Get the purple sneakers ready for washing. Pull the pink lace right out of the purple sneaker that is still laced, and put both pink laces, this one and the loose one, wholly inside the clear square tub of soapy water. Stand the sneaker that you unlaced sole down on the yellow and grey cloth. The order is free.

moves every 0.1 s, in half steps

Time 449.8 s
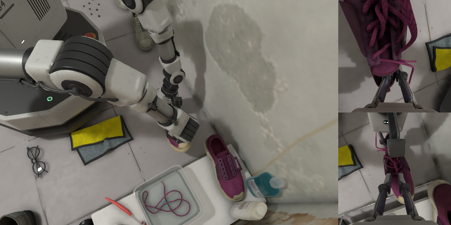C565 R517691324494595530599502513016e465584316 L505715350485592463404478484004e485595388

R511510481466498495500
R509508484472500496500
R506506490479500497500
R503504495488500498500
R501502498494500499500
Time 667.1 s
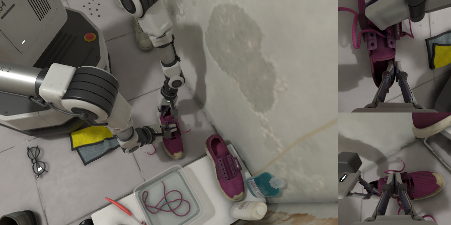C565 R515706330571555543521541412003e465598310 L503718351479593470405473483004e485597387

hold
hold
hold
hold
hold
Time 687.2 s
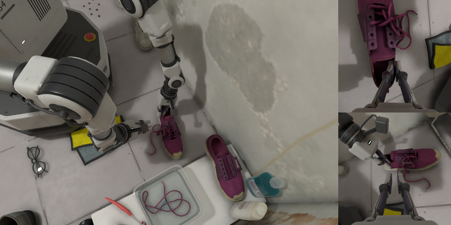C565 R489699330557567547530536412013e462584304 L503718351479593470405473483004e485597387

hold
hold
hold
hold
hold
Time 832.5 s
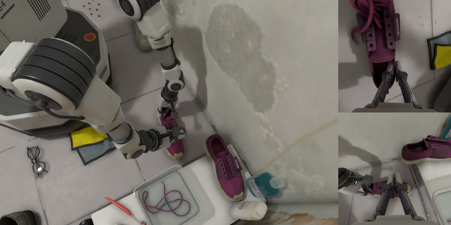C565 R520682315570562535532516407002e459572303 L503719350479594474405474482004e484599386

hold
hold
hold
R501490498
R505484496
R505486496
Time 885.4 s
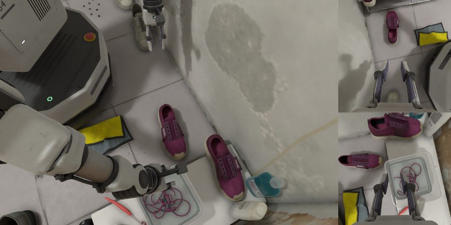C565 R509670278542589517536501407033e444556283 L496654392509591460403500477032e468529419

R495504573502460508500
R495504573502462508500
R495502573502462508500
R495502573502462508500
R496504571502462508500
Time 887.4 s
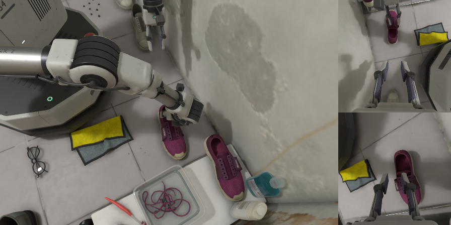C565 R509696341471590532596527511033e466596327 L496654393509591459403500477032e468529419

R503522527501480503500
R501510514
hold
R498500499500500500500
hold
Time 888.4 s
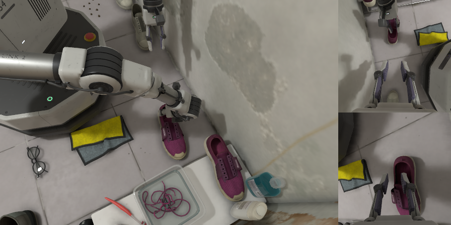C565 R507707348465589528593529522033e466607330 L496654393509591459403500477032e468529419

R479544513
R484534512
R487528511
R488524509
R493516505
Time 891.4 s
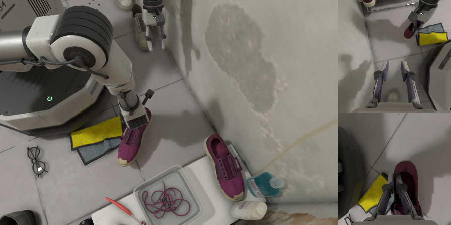C565 R476704343492590543587527459003e464578328 L496654393509591459403499477032e468529419

R451502489500538500500
R451502489498538499500
R450504490498540499500
R450504490498540499500
R451506489500540500500
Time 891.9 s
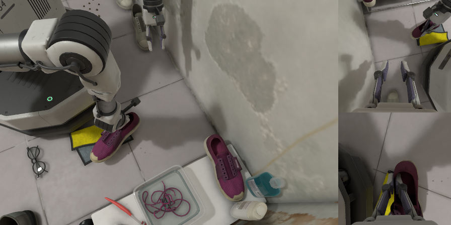C565 R464705341508590543568526432003e464577324 L496654393509591459403500477032e468529419

R453504490497538501500
R459506491497534501500
R468510491497530501500
R478518494500520500500
R484524496
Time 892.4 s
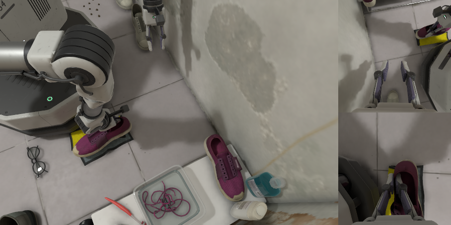C565 R455708338519590539549526417003e465582321 L496654393509591459403500477032e468529419

R492518498
hold
hold
hold
R500506500
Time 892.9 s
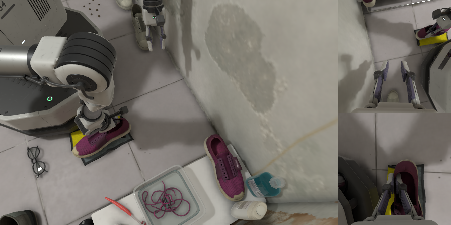C565 R455710338519590539549526417003e465585319 L496654393509591459403500477032e468529419

R500514500
R500518500498502499500
R498516499
R498516499
R500516500
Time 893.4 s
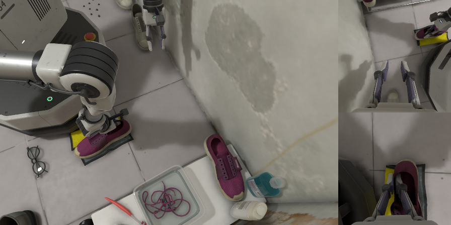C565 R454715338519590538548525416003e466590318 L496654393509591459403500477032e468529419

R500510500
R500502500
hold
hold
R500502500501500498524
hold
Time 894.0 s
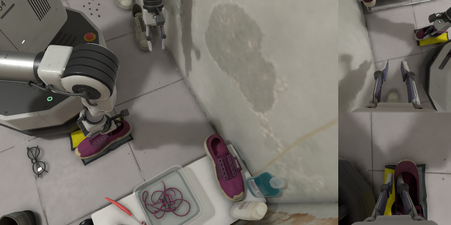C565 R455716338519590538548525416009e466591318 L496654393509591459403500477032e468529419

hold
hold
hold
hold
hold
R495478493
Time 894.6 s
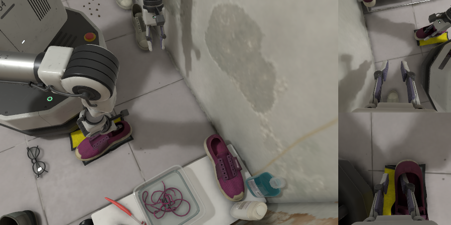C565 R455716338520590538548525416030e466592318 L496654393509591459403500477032e468529419

R491458483
R489446478
R489446478
R489446478
R494444478
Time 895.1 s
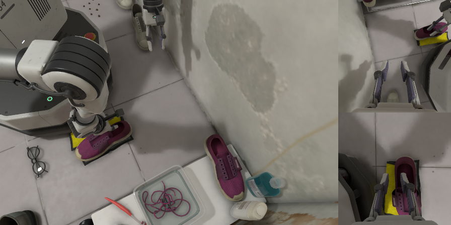C565 R452704333520590538548525416030e463579312 L496654393509591459403500477032e468529419

R506442478
R522438481
R537434484
R550426485
R554426485
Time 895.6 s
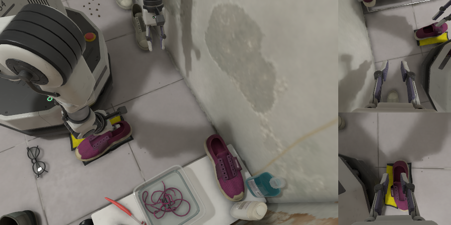C565 R459687328520590538548525416030e456560309 L496654392509591459403500477032e468529419

R554426485
R552428486
R549432486
R539444488
R530458492
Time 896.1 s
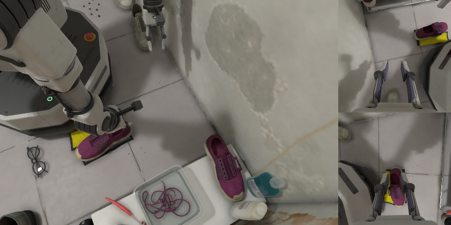C565 R472670324519590538548525416030e447543312 L496654392509591459403500477032e468529419

R516478495
R505492498
R500498500500500500500
hold
hold
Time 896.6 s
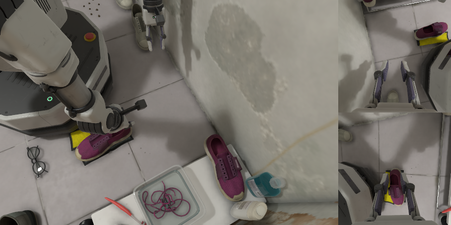C565 R474667324519590538548525416030e445541312 L496654393509591459403500477032e468529419

hold
hold
hold
hold
hold
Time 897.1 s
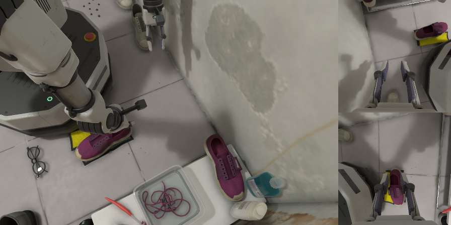C565 R474667324519590538548525416030e445541312 L496654393509591459403500477032e468529419

done
